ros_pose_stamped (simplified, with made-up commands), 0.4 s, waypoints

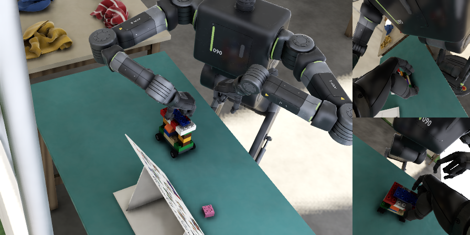R 307 -53 146, -8 -6 -99, -90 44 4, 27, tips 16 17 107, 17 73 108, 6 45 65, -10 42 57, -22 40 52. L 220 83 202, 0 0 -100, 41 91 0, 44, tips 15 -17 124, 23 -76 126, 7 -77 125, -10 -40 66, -21 -40 59. Base. Camera 1445 511 1341, -65 -33 -69, -52 85 8
right_pose: {position: {x: 0.3074, y: -0.0526, z: 0.1464}, orientation: {x: 0.531, y: -0.846, z: 0.006, w: 0.051}}
right_gripper: {position: 0.0269}
right_thumb: {thumb_x: 0.0158, thumb_y: 0.0168, thumb_z: 0.1072}
right_index: {index_x: 0.0173, index_y: 0.0728, index_z: 0.1084}
right_middle: {middle_x: 0.0062, middle_y: 0.0445, middle_z: 0.0649}
right_ring: {ring_x: -0.0103, ring_y: 0.0415, ring_z: 0.0575}
right_little: {little_x: -0.0219, little_y: 0.0404, little_z: 0.0518}
left_pose: {position: {x: 0.2201, y: 0.0827, z: 0.2023}, orientation: {x: 0.207, y: 0.978, z: 0.000, w: 0.000}}
left_gripper: {position: 0.0438}
left_thumb: {thumb_x: 0.0150, thumb_y: -0.0175, thumb_z: 0.1243}
left_index: {index_x: 0.0234, index_y: -0.0760, index_z: 0.1256}
left_middle: {middle_x: 0.0066, middle_y: -0.0765, middle_z: 0.1252}
left_ring: {ring_x: -0.0097, ring_y: -0.0401, ring_z: 0.0660}
left_little: {little_x: -0.0212, little_y: -0.0396, little_z: 0.0593}
base: {forward: 0.0000, left: 0.0000, turn_left: 0.000}

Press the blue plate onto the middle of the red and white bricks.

right_pose: {position: {x: 0.3003, y: -0.0801, z: 0.1648}, orientation: {x: 0.527, y: -0.838, z: -0.096, w: 0.104}}
right_gripper: {position: 0.0268}
right_thumb: {thumb_x: 0.0163, thumb_y: 0.0175, thumb_z: 0.1062}
right_index: {index_x: 0.0170, index_y: 0.0755, index_z: 0.1083}
right_middle: {middle_x: 0.0062, middle_y: 0.0437, middle_z: 0.0740}
right_ring: {ring_x: -0.0102, ring_y: 0.0399, ring_z: 0.0660}
right_little: {little_x: -0.0208, little_y: 0.0386, little_z: 0.0584}
left_pose: {position: {x: 0.2199, y: 0.0818, z: 0.2026}, orientation: {x: 0.208, y: 0.978, z: 0.003, w: -0.001}}
left_thumb: {thumb_x: 0.0150, thumb_y: -0.0170, thumb_z: 0.1243}
left_index: {index_x: 0.0244, index_y: -0.0767, index_z: 0.1255}
left_middle: {middle_x: 0.0067, middle_y: -0.0766, middle_z: 0.1251}
left_ring: {ring_x: -0.0097, ring_y: -0.0401, ring_z: 0.0659}
left_little: {little_x: -0.0214, little_y: -0.0395, little_z: 0.0588}
base: {forward: -0.0002, left: -0.0004, turn_left: 0.000}
